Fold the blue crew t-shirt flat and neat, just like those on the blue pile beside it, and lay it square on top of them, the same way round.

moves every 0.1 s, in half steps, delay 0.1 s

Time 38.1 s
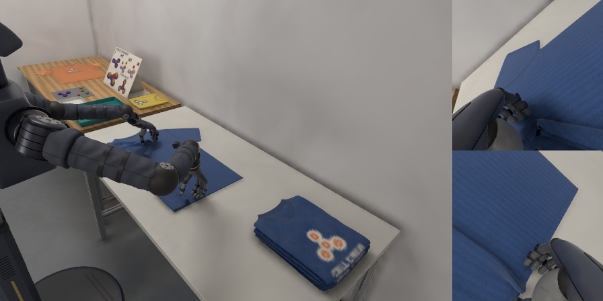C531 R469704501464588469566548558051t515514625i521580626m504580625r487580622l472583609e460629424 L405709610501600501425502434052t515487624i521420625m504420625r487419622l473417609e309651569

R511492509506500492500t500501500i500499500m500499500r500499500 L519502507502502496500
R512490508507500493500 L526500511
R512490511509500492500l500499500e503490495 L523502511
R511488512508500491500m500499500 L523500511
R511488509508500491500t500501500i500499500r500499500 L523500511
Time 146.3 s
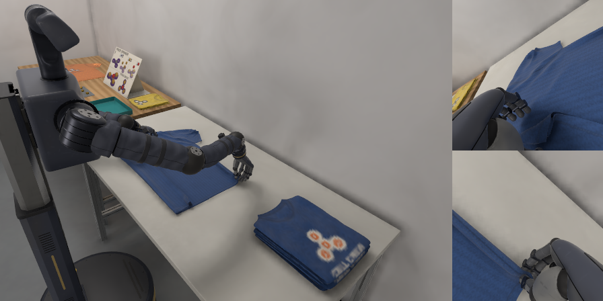C531 R521708536477595480571531563000t518547621i523559626m504555624r488553622l472554609e476638462 L408708601507599512452514414053t516485624i521418625m504416625r487414622l472412609e312659589

L513500523
L513500523
L513500523
L513498523
L513500523
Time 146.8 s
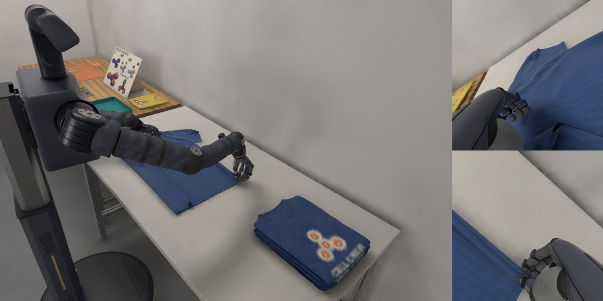C531 R521708536477595480571531563000t518547621i523559626m504555624r488553622l472554609e476638462 L411709607507599512452514413062t515492625i521415625m504415625r487414622l472412609e315659590

L513500523
L513500523
L513500523
L513500523
L512500522
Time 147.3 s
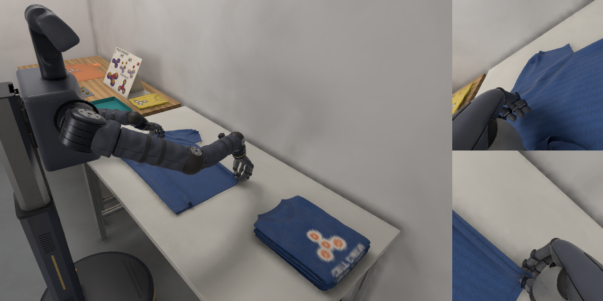C531 R521708536477595480571531563000t518547621i523559626m504555624r488553622l472554609e476638462 L415709614507599512452514414062t515492625i521415625m504415625r487414622l472412609e318660591

L513500523
L513500523
L513500523e513496509
L513496523r500502500l500503500e514494512
L517486521500504500500t500495500i500503500m500501500r500506500l500507500
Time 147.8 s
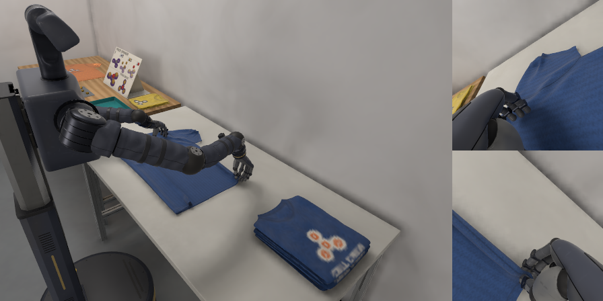C531 R521708536477595480571531563000t518547621i523559626m504555624r488553622l472554609e476638462 L419709620507599512452514413062t515492625i521415625m504415625r487414622l472412609e322659593

L520476521499510502500t500497500m500503500r500503500l500503500
L523468520499512502500t500493500i500504500m500502500r500504500l500503500
L523468520499512502500t501485498i500508499m500505499r500504500l500503500
L523468520497512501500t500497500i500502500m500501500
L524470521496512502500t500492499i500506500m500505500r500499500l500499500
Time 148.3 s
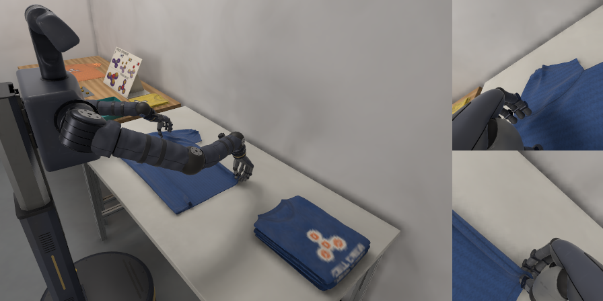C531 R521708536477595480571531563000t518547621i523559626m504555624r488553622l472554609e476638462 L425702626506599510444512418045t516480624i521422625m504419625r487421622l472419609e326656597

L535484531496512502500t499506501i500498501m500501501r500498500l500498500
L547498541496512502500t499504500i500499500m500502500r500499500l500499500
L552504544498512503500
L552504544499510502500t500501500i500501500r500502500l500501500
L553504543499510502500i500501500l500501500
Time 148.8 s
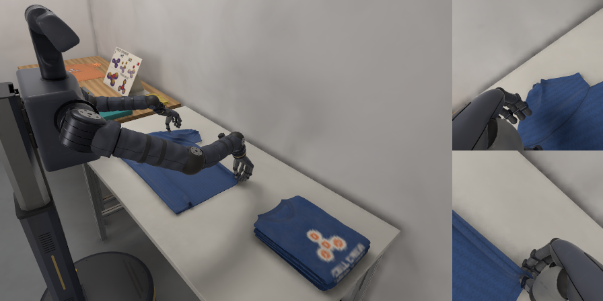C531 R521708536477595480571531563000t518547621i523559626m504555624r488553622l472554609e476638461 L436700635504600506435507425048t515485624i521421625m505421625r487420622l472419609e336654601

L553504543497510501500r500502500l500502500
L552504544497512501500t500495500i500502500m500502500
L552504544498512503500t500498500r500501500l500502500
L552504544498510503500t500495500i500503500r500501500
L549504542499510502500t500501500i501500500
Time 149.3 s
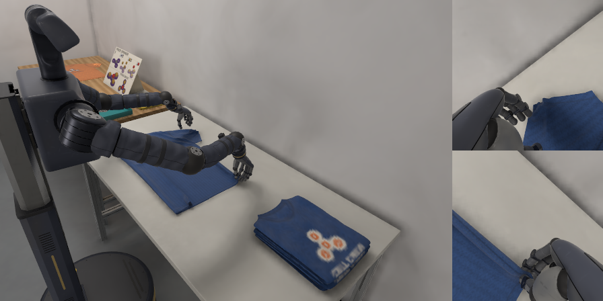C531 R521708536477595480571531563000t518547621i523559626m504555624r488553622l472554609e476638461 L450701647502600502427503432043t515482624i521424625m505423625r487422622l472421609e354651602

L529502524i500499500
L509500508i500499500
hold
hold
hold
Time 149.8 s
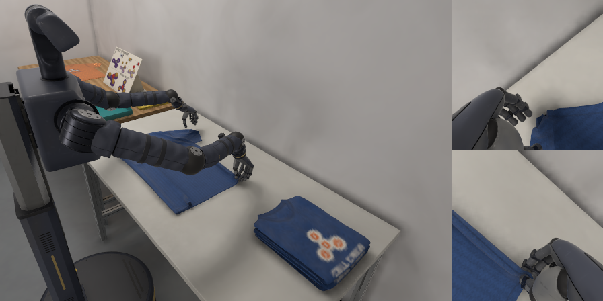C531 R521708536477595480571531563000t518547621i523559626m504555624r488553622l472554609e476638462 L455701652502600502424503435044t515482624i521424625m505423625r487423622l472421609e364648601

L503510499
L503520499
L503524499
L503522499
L503522499
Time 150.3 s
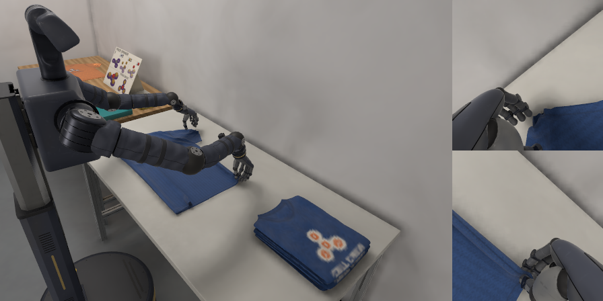C531 R521708536477595480571531563000t518547621i523559626m504555624r488553622l472554609e476638462 L456705652502600502425503434044t515482624i521424625m505423625r487423622l472421609e365649600

L503522499
L503522499
L502520501
L500512500
hold
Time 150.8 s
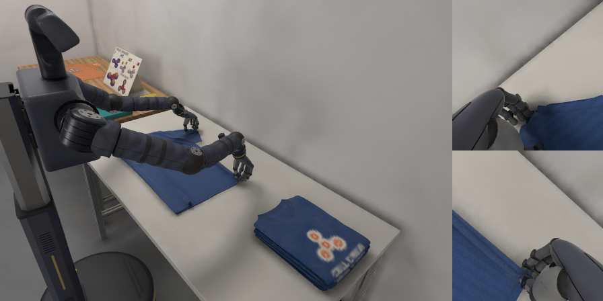C531 R521708536477595480571531563000t518547621i523559626m504555624r488553622l472554609e476638462 L457711652502600502425503434044t515482624i521424625m505423625r487423622l472421609e367650598

hold
hold
L500500500
L500504500
L500506500
L500506500
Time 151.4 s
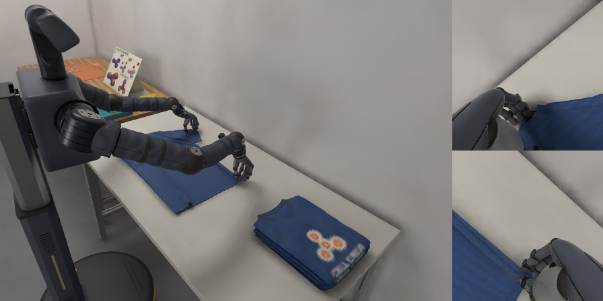C531 R521708536477595480571531563000t518547621i523559626m504555624r488553622l472554609e476638462 L457712652502600502425503434044t515482624i521424625m505423625r487423622l472421609e368650598

L500506500
L500508500
hold
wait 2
L500510500t501500500
Lt501496500i500502500m499501500r500506500l500506500
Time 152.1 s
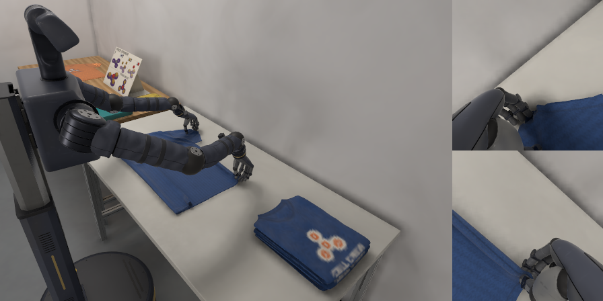C531 R521708536477595480571531563000t518547621i523559626m504555624r488553622l472554609e476638462 L457712652502600502425503434044t514483624i521424625m505423625r487423622l472421609e368650598

Lt501488498i500506499m500503499
Lt502480497i500510499m500505499
Lt502481496i500510498m500506499r500503500l500502500
Lt502485496i500509498m500506499r500504500l500503500
Lt500496500i500505500r500505500l500505500
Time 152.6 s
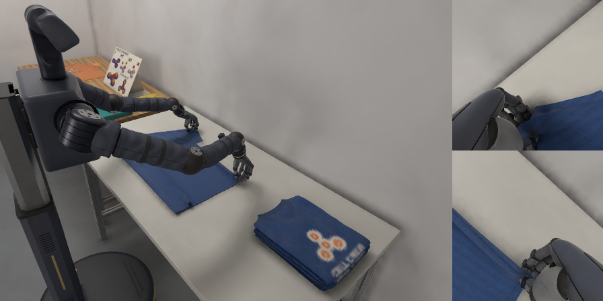C531 R521708536477595480571531563000t518547621i523559626m504555624r488553622l472554609e476638462 L457712652502600502425503434017t516464621i521434624m504429624r487430622l472428609e368650598

Lt500501501i500501500m500502500r500503500
L496508499t499508503i500497501m500500501r500499500l501500500
Lt499511503i500495502l501498500
Lt499512503i500495502m500499501r500497500l500497500
L497510501t499505502r500504500l500503500
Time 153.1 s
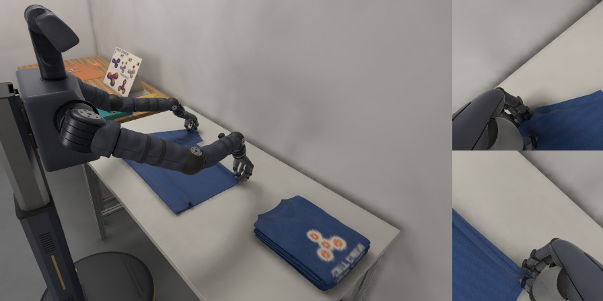C531 R521708536477595480571531563000t518547621i523559626m504555624r488553622l472554609e476638462 L457712652503600502425504435019t516467623i521435625m504432625r487432622l473430609e368651598

Lt500498500i500501500m500501500
Lt500490498i500505499m500503499
Lt501482494i500509497m500505498l500502500
Lt503475490i499513496m500507498r500501500
Li499511496m500506498r500502500l500502500
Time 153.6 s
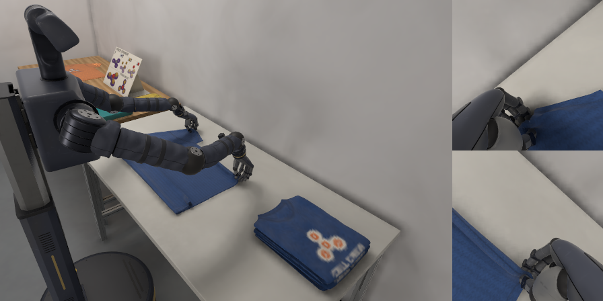C531 R521708536477595480571531563000t518547621i523559626m504555624r488553622l472554609e476638462 L457713652503600502425504434005t516457620i521439623m504435624r487436622l472434609e368650598

Lt502484493i499511497m500505499l500502500
Lt502484492m500504499r500502500l500502500
L497510501t503483491i500513496m500505499r500502500l500502500
Lt503482491i500514496m500505499r500503500l500503500
Lm500505499
Lt503481490i499514495m500505498r500502500l500502500
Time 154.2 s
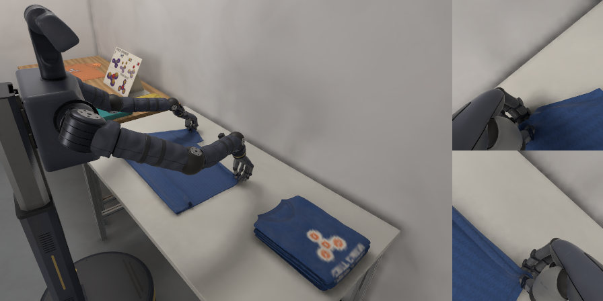C531 R521708536477595480571531563000t518547621i523559626m504555624r488553622l472554609e476638462 L457712652503600503425504435000t516454620i521439624m504439623r487440622l472438609e368651598

Lt503480490i499515495m501506498r500502500l500502500
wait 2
L497510501t503479489i500516494m500506498r500501500
Ll500501500
Li499516494m500507498
Lr500501500
hold
Lt503478489i499517494
Ll500501500
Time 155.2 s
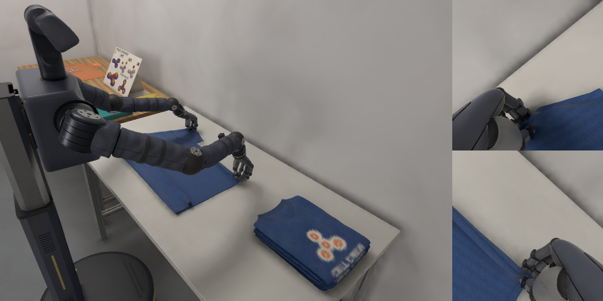C531 R521708536477595480571531563000t518547621i523559626m504555624r488553622l472554609e476638462 L457712652503600502425504435000t516454621i521440625m504441624r488444622l472441609e368651598

Lm500507497
L497508501t503477488r500501500
L501504503i499518493
L502500504
L503494502
L503490502497500501500l500501500
L505488503
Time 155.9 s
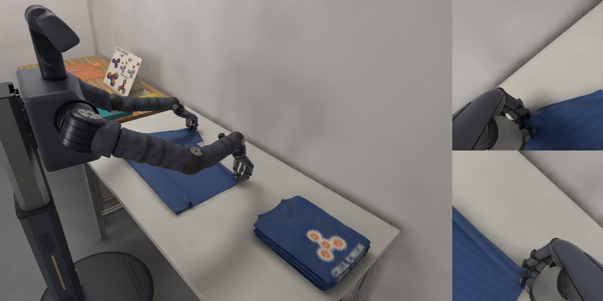C531 R521708536477595480571531563000t518547621i523559626m504555624r488553622l472554609e476638462 L458711653502600502424503435000t516454621i520439625m504441624r488445622l472442609e369650598

L505488503499500502500
L505488503
L503490502m501508497
hold
Lr500501500
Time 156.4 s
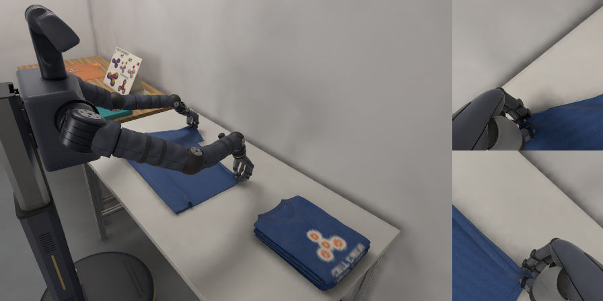C531 R521708536477595480571531563000t518547621i523559626m504555624r488553622l472554609e476638461 L459709653501600501424501435000t516454621i520439625m504441624r488445622l472443609e371648598

L499500502
hold
R498496499 L498488499501498498500
R498492496499502497500 L495470497503498495500
R496486495501502496500 L490458493507500493500
R494486494502500497500 L488454489506500494500
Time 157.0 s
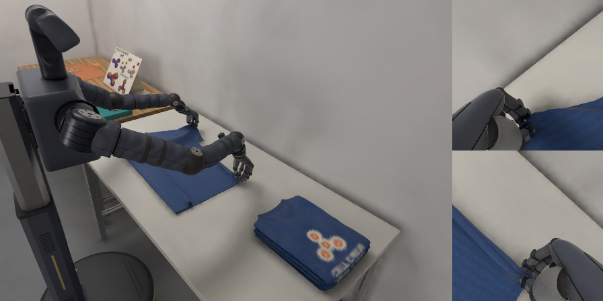C531 R521707536477595480572530563000t518547621i523559626m504555624r488553622l472554609e477638461 L458706653503600502425504434000t516454621i520439625m504441625r488445622l472443609e368649599

R493488496504500498500 L484454487504500493500
R494488494504500498500 L483456486504500493500
R493488493503500495500 L481458485503500495500
R490488493 L479458481503500495500
R490488493502500497500 L477460480505500496500
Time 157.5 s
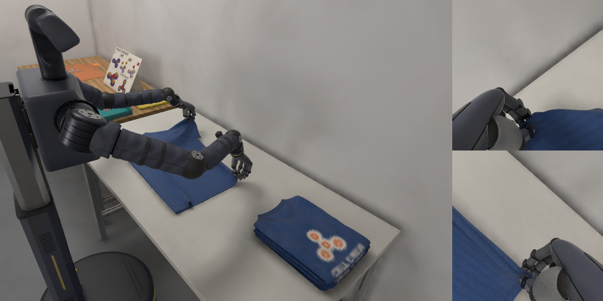C531 R519704534481597483573526563000t518547621i523559626m504555624r488553622l472554609e478638454 L454693650509599508426512434000t516454621i520439625m504441625r488445622l472443609e356650602

R491488492504500498500 L476462479506500494500
R491490492504500498500 L474464478504500493500
R489490491502500497500 L472466474503502495500
R488490489502500497500 L470468473503502495500
R488492489504500498500 L470470473503500495500e455490506
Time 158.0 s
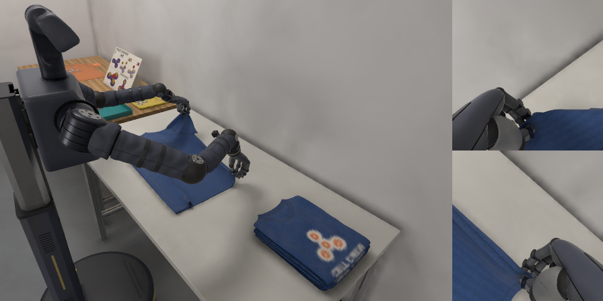C531 R517701532484598485574522564000t518547621i523559626m504555624r488553622l472554609e479638448 L448683644514598512426519435000t516454621i520439625m504441625r488445622l472443609e345650604

R488492489504500498500 L467472473503500495500
R488492489502500497500 L467476471506500494500
R488494489502500497500 L467480471506500494500
R486494488502500497500 L467482471503500495500
R486494488502500497500 L465484469503500495500
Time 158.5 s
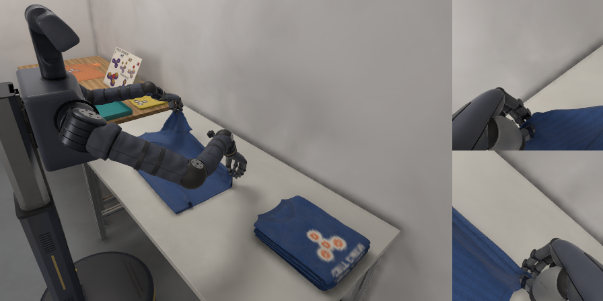C531 R514699530487598488575518564000t518547621i523559626m504555624r488553622l472554609e479638442 L439676637520597517427526436000t516454621i520439625m504441625r488445622l472443609e332648604

R486496488505500496500e501496477 L463488468503500495500
R486500488505500496500 L464498471504500493500
R486504488503500495500 L465514477506500494500
R484506487503500495500 L467524481506500494500
R483508489505500496500 L471526478504500493500
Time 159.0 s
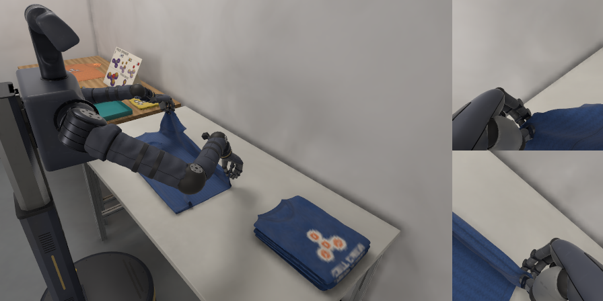C531 R510698527491599492575512565000t518547621i523559626m504555624r488553622l472554609e478638436 L430675629525594522429533438000t516454621i521439625m504441625r488445622l472443609e319646602

R483508489505498496500 L472526477504500493500
R486506488504500493500 L471528476506500494500
R486506486504500493500 L471528476506500494500e465500484
R486508486506500494500 L471528476504500493500
R484508487505500496500 L472526477504500493500
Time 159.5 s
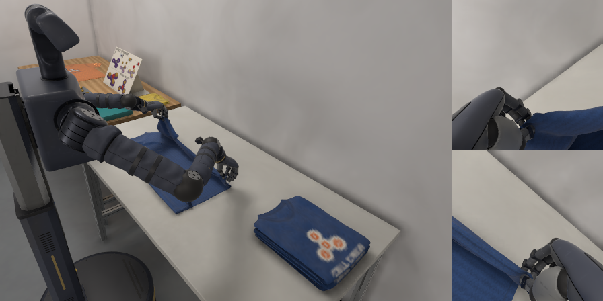C531 R506700523496600496576505565000t518547621i523559626m504555624r488553622l472554609e477640430 L422682623531591527431540440000t516453621i521439625m504441625r488445622l472443609e309647598

R483508489503500495500 L472528477506500494500
R486508488503500495500 L471528476506500494500
R488508489505500496500 L470528477506500494500
R489508491505500496500 L471528476504500493500
R491510492502500497500 L471528476504500493500
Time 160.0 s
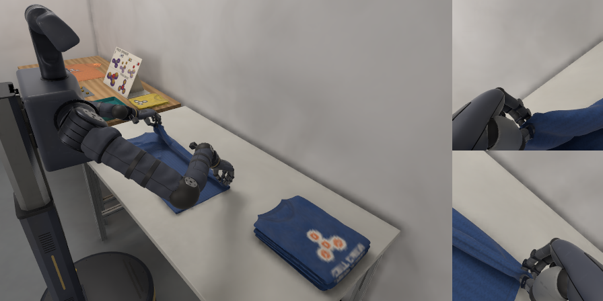C531 R502702521501600501576499565000t518547621i523560626m504555624r488553622l472554609e475642424 L414689617536588531434548442000t516453621i521439625m504441625r488445622l472443609e300649590

R490510493502500497500 L472526477506500494500
R490510493502500497500 L472528477506500494500
R489510491502500497500 L471528476506500494500e472514455
R489510491503500495500 L471528476504498493500
R489510491 L472526477504498493500
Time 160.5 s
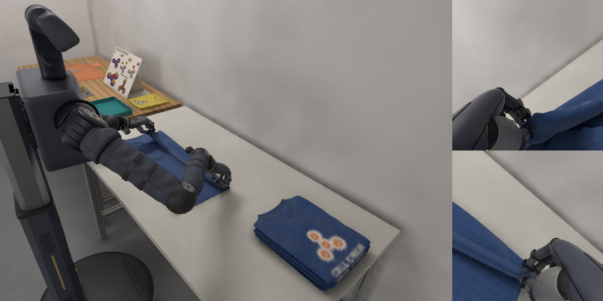C531 R500705519504600503576495565000t518547621i523560626m504555624r488553622l472554609e473644421 L406696610541584536437554445000t516453621i521439625m504441625r488445622l472443609e292654578

R491510492504500498500 L472528477506500494500
R490510493504500498500 L472528477506500494500
R490510493502500497500 L471528476504500493500
R492506494502500497500 L476522482503500495500
hold
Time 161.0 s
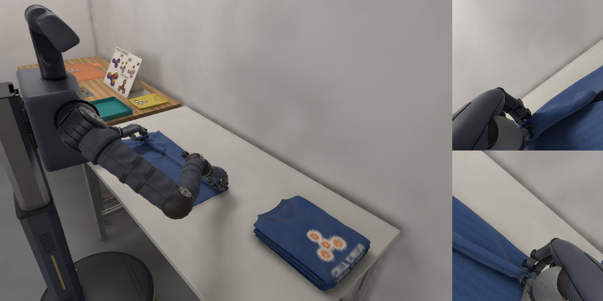C531 R497708517507600506575491565000t518547621i523560626m504555624r488553622l472554609e471646418 L399704604546580540440560447000t516453621i521439625m504441625r488445622l472443609e285659560

hold
L502500501
hold
R501500498
hold
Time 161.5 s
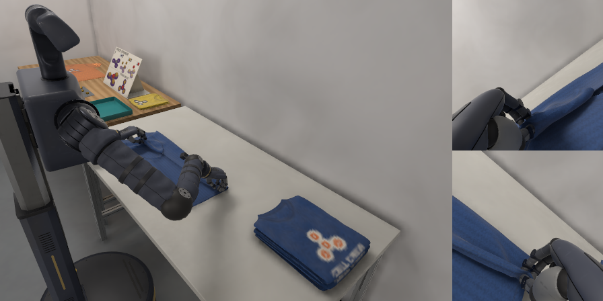C531 R497708516508599506575490565000t518547621i523560626m504555624r488553622l472554609e470646417 L398705603546579540441561448000t516453621i521439625m504441625r488445622l472443609e285660557

hold
hold
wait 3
R498502499499500502500 L497502498
R497506498 L493502496503500499500
R498506496498498503500e504492501 L492504494e494496494
